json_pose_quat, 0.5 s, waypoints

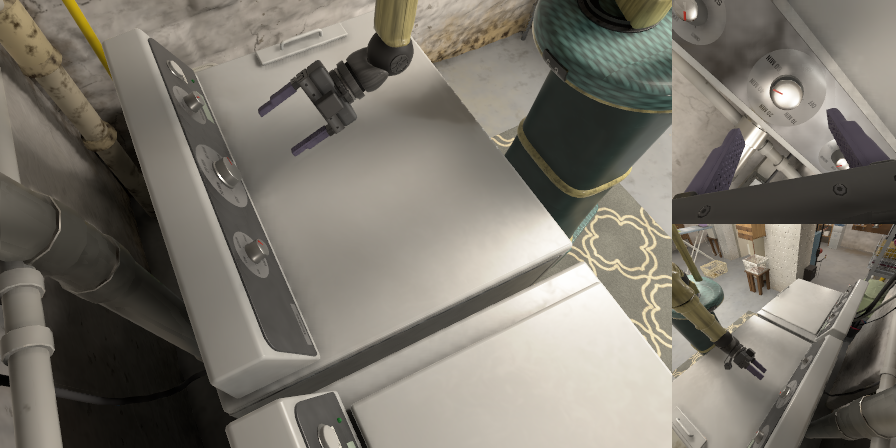R 661 -84 143, 92 -1 -40, -34 51 -79, 83. Camera 773 430 783, -17 -42 -89, -91 42 -3
{"arm": {"position": [0.661, -0.084, 0.143], "rotation": [0.473, -0.414, 0.728, -0.274], "gripper": 0.083}}

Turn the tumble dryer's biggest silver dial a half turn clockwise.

{"done": true}
